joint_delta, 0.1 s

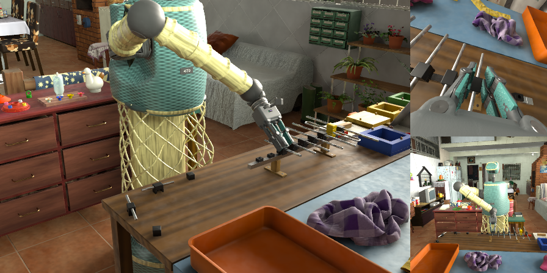R joints 110 14 54 117 39 66 117, 737 94 110, 75 10 -65, 13 -99 0, 21. Torso joints 635. Base. Camera 1850 -866 706, -80 47 -37, 50 87 0

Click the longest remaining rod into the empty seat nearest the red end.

R502499501499505500497488 B500500500
